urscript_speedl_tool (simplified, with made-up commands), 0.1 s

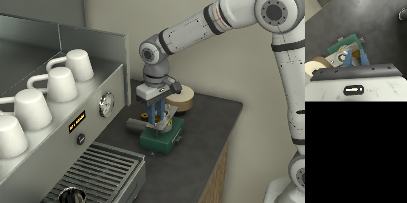R 7 750 1076, 0 100 0, -73 0 -69, 23. Base. Camera 864, 0 54 84, 100 0 0

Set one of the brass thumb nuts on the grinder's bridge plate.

speedl(in_tool([-0.004, 0.008, 0.016, 0.00, 0.00, 0.00]), a=5)
rq_move(220)
set_base([0.000, 0.000, 0.00])
